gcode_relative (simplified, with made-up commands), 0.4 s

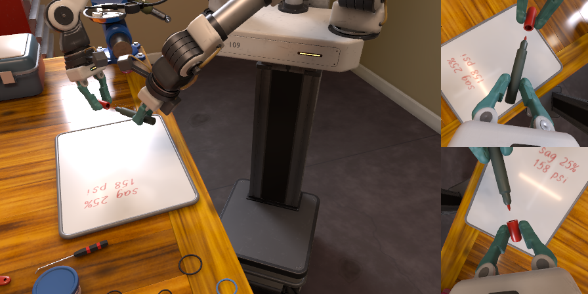R 461 -339 125, 9 33 -94, 99 -14 5, 15. L 480 -221 125, -3 -57 -82, -99 13 -5, 15. Camera 1058 158 556, -75 -26 -61, -33 95 0

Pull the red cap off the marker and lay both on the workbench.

T1 G91 G1 X-0.9 Y-7.1 Z0.0 A0.0 B0.0 C0.0 S0.0
T2 G91 G1 X0.0 Y-0.5 Z-0.1 A0.0 B0.0 C0.0 S5.5
